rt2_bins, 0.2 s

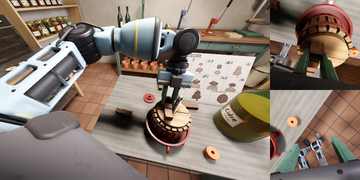R 378 -277 225, 0 0 -100, -35 -94 0, 71. L 474 39 195, -32 -12 -94, 34 -94 0, 25. Base. Head 30 45. Camera 214 41 482, 61 35 -71, 50 -87 0

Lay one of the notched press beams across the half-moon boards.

0 128 128 128 128 128 128 91 128 128 123 128 128 128 255 128 128 128 128 128
